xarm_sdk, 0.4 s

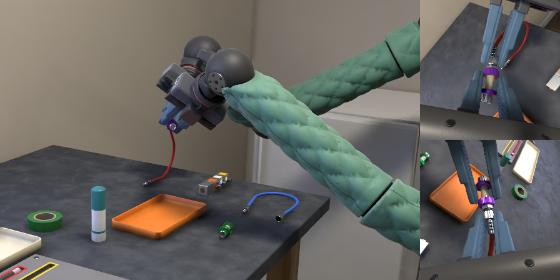R 896 43 1010, 49 66 -56, 80 -9 60, 12. L 896 86 1017, 34 -72 -61, -82 9 -57, 20. Camera 1172 1429 1352, -25 -93 -26, -97 25 4
right.set_servo_cartesian([895.5, 42.7, 1010.0, 133.3, -34.8, 115.0])
right.set_gripper_position(93)
left.set_servo_cartesian([895.5, 86.3, 1016.8, -137.0, -33.6, -123.8])
left.set_gripper_position(158)

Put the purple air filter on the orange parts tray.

right.set_servo_cartesian([894.7, 42.6, 1011.3, 89.1, 0.2, 129.4])
right.set_gripper_position(0)
left.set_servo_cartesian([896.0, 85.8, 1015.5, -136.7, -33.5, -123.4])
left.set_gripper_position(0)
